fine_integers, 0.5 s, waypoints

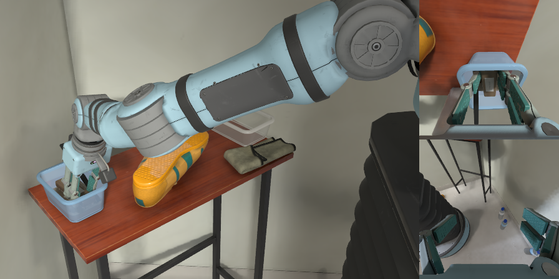R 420 -306 29, 26 73 -63, 93 -37 -4, 120. L 284 684 53, 20 29 -94, -76 65 4, 36. Camera -495 345 660, 86 7 -51, 9 -100 0
42013,-30575,2864,-20420,-13511,-9364,11994,28394,68374,5295,-11660,25716,2595,3556

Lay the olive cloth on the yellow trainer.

42014,-30575,2863,-20418,-13511,-9367,11999,28923,66373,11197,-12582,25502,2234,4036
